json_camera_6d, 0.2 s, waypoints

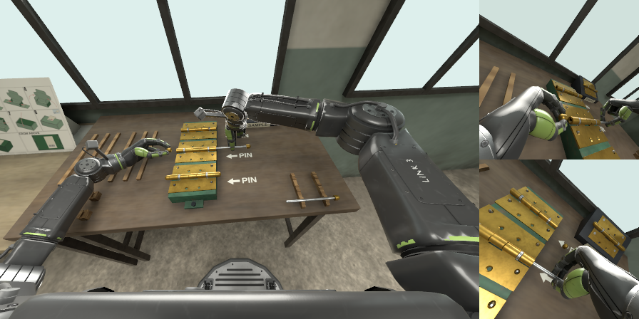R -28 -51 620, 1 79 61, -8 -61 79, 4, tips 15 38 124, 24 56 125, 6 56 125, -10 43 56, -22 42 51. L -279 -34 604, 96 11 26, 8 77 -63, 10, tips 16 -36 124, 23 -62 125, 6 -61 124, -10 -43 56, -22 -42 51. Base. Head 0 50. Camera 1318, 0 -64 -77
{"right": {"position": [-0.028, -0.051, 0.620], "rotation": [-0.997, 0.058, -0.052, -0.077, -0.611, 0.788], "gripper": 0.004, "thumb": [0.015, 0.038, 0.124], "index": [0.024, 0.056, 0.125], "middle": [0.006, 0.056, 0.125], "ring": [-0.010, 0.043, 0.056], "little": [-0.022, 0.042, 0.051]}, "left": {"position": [-0.279, -0.034, 0.604], "rotation": [0.267, -0.627, -0.732, 0.080, 0.771, -0.632], "gripper": 0.010, "thumb": [0.016, -0.036, 0.124], "index": [0.023, -0.062, 0.125], "middle": [0.006, -0.061, 0.124], "ring": [-0.010, -0.043, 0.056], "little": [-0.022, -0.042, 0.051]}, "base": [0.000, 0.000, 0.000], "head": [-0.002, 0.871]}

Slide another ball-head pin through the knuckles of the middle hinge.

{"right": {"position": [-0.052, -0.050, 0.619], "rotation": [-0.997, 0.057, -0.053, -0.077, -0.612, 0.787], "gripper": 0.000, "thumb": [0.016, 0.045, 0.122], "index": [0.023, 0.051, 0.124], "middle": [0.006, 0.052, 0.123], "ring": [-0.010, 0.044, 0.055], "little": [-0.022, 0.042, 0.051]}, "left": {"position": [-0.279, -0.034, 0.604], "rotation": [0.267, -0.627, -0.732, 0.080, 0.771, -0.631], "gripper": 0.000, "thumb": [0.017, -0.042, 0.121], "index": [0.024, -0.060, 0.124], "middle": [0.006, -0.058, 0.123], "ring": [-0.011, -0.043, 0.056], "little": [-0.021, -0.041, 0.051]}, "base": [0.000, 0.000, 0.000], "head": [-0.002, 0.871]}
